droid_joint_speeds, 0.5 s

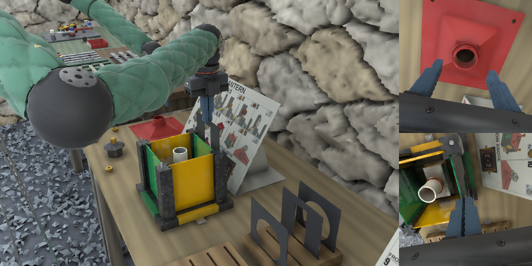R joints 42 58 -54 109 66 -91 -46, 695 -367 246, -1 0 -100, 100 -1 -1, 2. L joints 73 35 -107 97 -109 65 -23, 726 122 113, 0 0 -100, 100 -1 0, 68. Torso joints 886. Camera 250 -1220 660, 40 81 -43, 89 -46 -4

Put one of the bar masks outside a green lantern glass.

[-0.09, -0.04, -0.05, -0.09, -0.11, 0.13, -0.03, 1.00, 0.00, 0.00, 0.00, 0.00, 0.00, 0.00, 0.00, 0.39, 0.000]
